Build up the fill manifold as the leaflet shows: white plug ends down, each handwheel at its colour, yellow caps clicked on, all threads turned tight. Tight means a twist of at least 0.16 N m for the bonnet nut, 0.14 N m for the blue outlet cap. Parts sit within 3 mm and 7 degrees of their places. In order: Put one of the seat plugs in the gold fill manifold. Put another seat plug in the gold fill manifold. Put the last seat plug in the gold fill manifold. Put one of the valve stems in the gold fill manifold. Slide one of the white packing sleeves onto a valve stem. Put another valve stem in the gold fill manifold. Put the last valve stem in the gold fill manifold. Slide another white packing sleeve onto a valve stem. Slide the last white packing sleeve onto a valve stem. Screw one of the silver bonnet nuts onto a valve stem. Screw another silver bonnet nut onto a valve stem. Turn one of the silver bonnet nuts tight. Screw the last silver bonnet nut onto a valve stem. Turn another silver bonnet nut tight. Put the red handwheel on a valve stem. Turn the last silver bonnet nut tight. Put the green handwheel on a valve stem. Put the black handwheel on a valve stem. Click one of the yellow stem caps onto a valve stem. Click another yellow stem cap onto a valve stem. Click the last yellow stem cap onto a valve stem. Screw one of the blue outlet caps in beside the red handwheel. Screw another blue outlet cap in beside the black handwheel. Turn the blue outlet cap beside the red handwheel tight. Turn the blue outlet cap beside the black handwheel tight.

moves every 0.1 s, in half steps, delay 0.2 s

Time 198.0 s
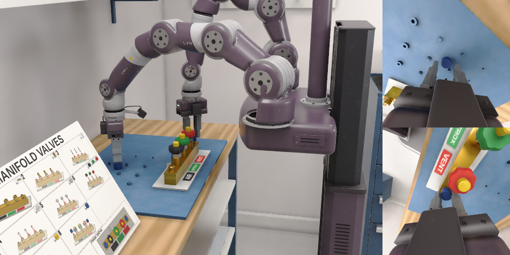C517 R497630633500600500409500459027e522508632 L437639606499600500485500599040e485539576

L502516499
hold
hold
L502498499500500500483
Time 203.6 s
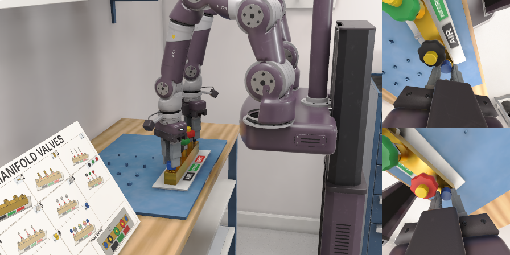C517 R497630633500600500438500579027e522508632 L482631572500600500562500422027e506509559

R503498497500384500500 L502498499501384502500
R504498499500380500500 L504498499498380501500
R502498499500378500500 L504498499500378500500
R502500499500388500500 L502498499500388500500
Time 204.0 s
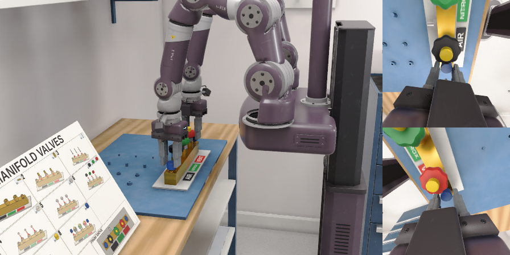C517 R497631633500600500406500534033e522508631 L481631572499600501594501467032e506509559

R502500499500430500500 L502500499500430500500
R502498499500482500490 L502500499500482500491
R502498499500546500500 L502498499500546500500
R500498500501596502500 L500498500500596500500
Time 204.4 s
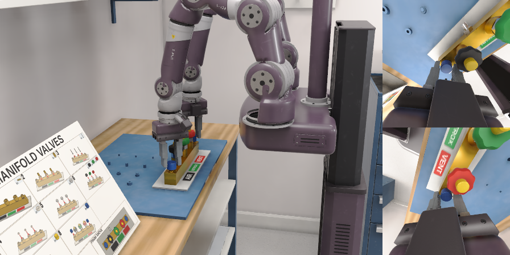C517 R497631633500600500408500461033e522508631 L482631572499600500592501540032e506509559

R502498499501616502500 L500498500500616500500
R502498499500620500495 L500498500500620500495
R502498499498622501500 L502498499500620500500
R502498499500612500500 L502498499500612500500
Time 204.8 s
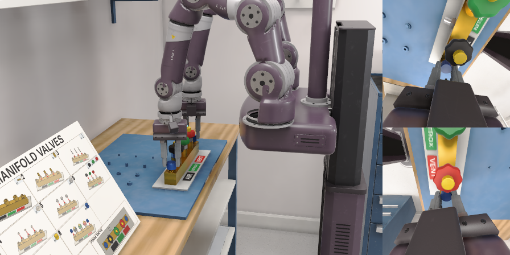C517 R497631633500600500401499516027e522508631 L482631572499600500599501485027e505509559

R502498499500570500500 L502498499500570500500
R502498499500518500510 L502498499500518500510
R504498499500456500505 L502498499500454500506e505500496
R502498499500406500500e498500501 L502498499500406500500
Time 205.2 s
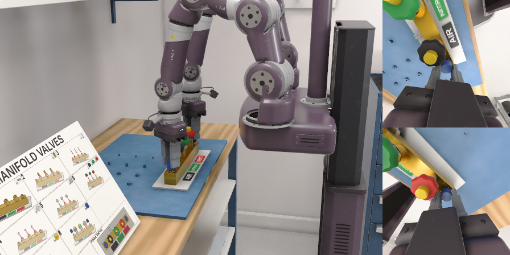C517 R497631633500600500438500579027e522508631 L482631572499600500562500422027e505509559

R502498499500382500500 L502498499500384500500
R502500499500378500500 L502498499500380500500
R502500499500378500500 L502500499500378500500
R502498499500388500500 L502500499500386500500e504502499
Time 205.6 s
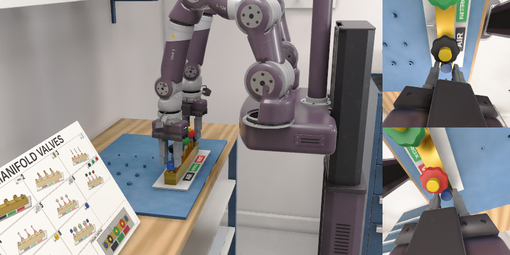C517 R497630633500600500411500545032e522508632 L482631572499600500590501456033e505509559

R502498499500430500500 L502498499500430500500
R502498499500482500491 L502498499500482500490
R502498499501546502500 L502498499500546500500
R502500499501596502500 L500500500500596500500
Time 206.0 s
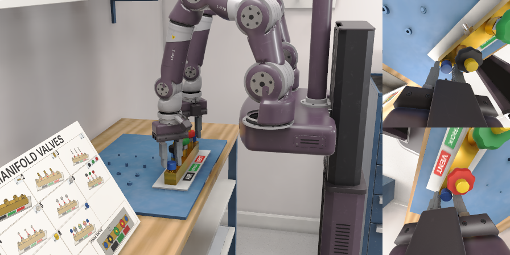C517 R497631633500600500408500461032e522508631 L482631572499600500592501540033e506509559

R502500499500618500500 L500500500500616500500
R502500499500620500495 L500500500500620500495
R502500499500620500500 L502500499500620500500
R502500499498612501500 L502500499500614500500
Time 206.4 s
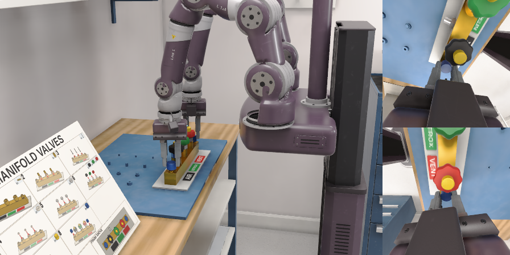C517 R497631633500600500400500505027e522508631 L482631572500600500600500496027e506509559

R502500499498570501500 L502500499500572500500
R502500499500518500510 L502500499500518500510
R504500499500456500506 L502500499500454500506
R502498499500406500500 L502500499500404500500
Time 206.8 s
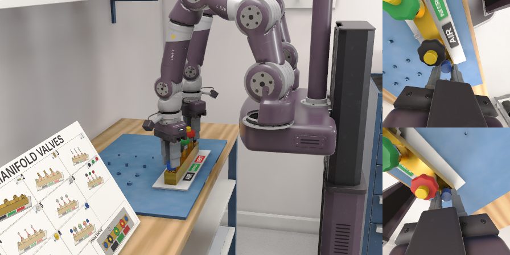C517 R497631633500600500438500579027e522508632 L482631572500600500562500422027e506509559

R503498501500382500500 L502498499501382502500
R502498499500378500500 L502498499501380502500
R502498499501380502500 L502498499500380500500
R502498499501388502500 L502498499499388498500
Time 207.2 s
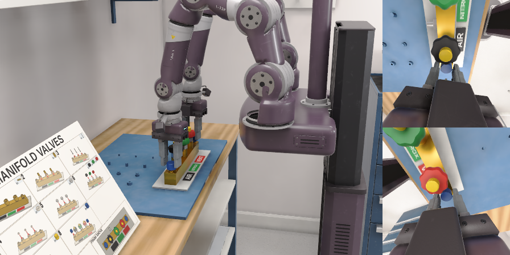C517 R497631633500600500406500534033e522508632 L481631572499600500594501467033e506509559

R502498499500430500500 L502498499500430500500
R502500499500482500490 L502498499500482500490
R502500499500546500500 L502500499500546500500
R502500499500596500500 L502500499500596500500
